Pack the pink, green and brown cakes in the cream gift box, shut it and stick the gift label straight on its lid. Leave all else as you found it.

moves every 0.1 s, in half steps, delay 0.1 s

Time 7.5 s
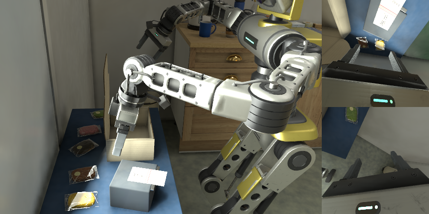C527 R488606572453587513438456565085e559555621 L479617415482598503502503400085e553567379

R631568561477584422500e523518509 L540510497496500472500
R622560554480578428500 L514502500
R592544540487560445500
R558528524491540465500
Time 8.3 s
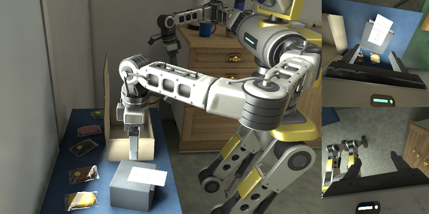C527 R520623586524597503487500599085e567561623 L487619415500600500502500400085e551566380

hold
B501500501
B509500506
B523500516
B539501527
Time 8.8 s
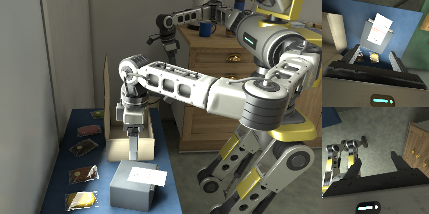C527 R517622585524597504486500599085e565561623 L486618413499600500503500400085e550567380

L496504497500498498500 B550502535
B555502538
R500500498 B553502537
B546501532
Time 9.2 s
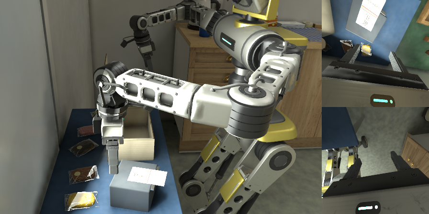C527 R486623573523597506476500597085e534561616 L474619398500600500514500401085e542566373

B533501524
B516500512
hold
L503496504
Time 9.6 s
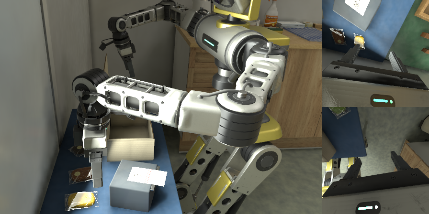C527 R470623564523597508470500595085e510561609 L468619389500600500520500402085e536566367

hold
R498500500
hold
hold
hold
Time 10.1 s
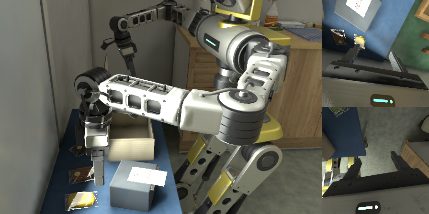C527 R471622565523597507470500595085e511561609 L468619390500600500520500402085e537566367

R490494489502502498500
R479488477504504497500
R454486460506504497500
R432490445502506498500
